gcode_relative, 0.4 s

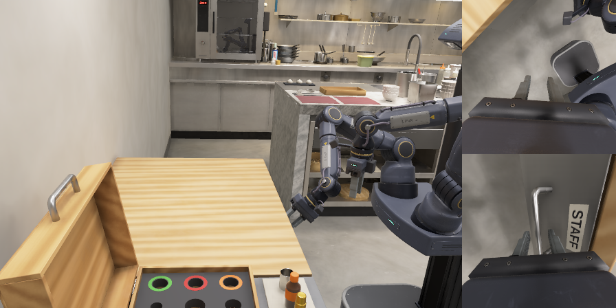R 578 13 738, 70 0 -72, 72 0 70, 38. L 422 241 982, 0 0 -100, -65 -76 0, 34. Base. Camera 913 1321 1485, -8 -94 -33, -100 7 3

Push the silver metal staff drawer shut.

T1 G91 G1 X-40.2 Y-7.4 Z42.2 A1.2 B2.1 C-2.3 S37.7
